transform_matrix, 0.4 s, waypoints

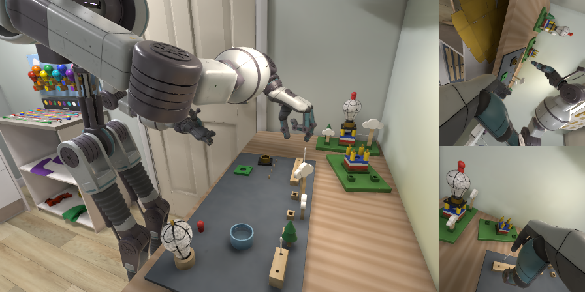R 683 76 121, 6 -2 -100, 89 -44 6, 29, tips 22 24 153, 22 92 155, 9 54 93. L 319 127 146, 30 -72 62, -69 29 66, 119, tips 21 14 152, 30 -130 154, 6 -130 154. Base. Camera 632 -689 415, -26 88 -40, 96 25 -7
right matrix: 0.445 0.894 0.056 0.683 0.896 -0.445 -0.016 0.076 0.011 0.057 -0.998 0.121; gripper: 0.029; thumb: 0.022 0.024 0.153; index: 0.022 0.092 0.155; middle: 0.009 0.054 0.093
left matrix: 0.659 -0.692 0.295 0.319 0.627 0.289 -0.723 0.127 0.415 0.662 0.624 0.146; gripper: 0.119; thumb: 0.021 0.014 0.152; index: 0.030 -0.130 0.154; middle: 0.006 -0.130 0.154
base: 0.000 0.000 0.000

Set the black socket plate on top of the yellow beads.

right matrix: 0.314 0.949 0.022 0.583 0.949 -0.314 -0.007 0.078 0.000 0.023 -1.000 0.088; middle: 0.009 0.055 0.092
left matrix: 0.659 -0.692 0.296 0.319 0.628 0.289 -0.723 0.127 0.415 0.662 0.625 0.146; thumb: 0.022 0.014 0.152
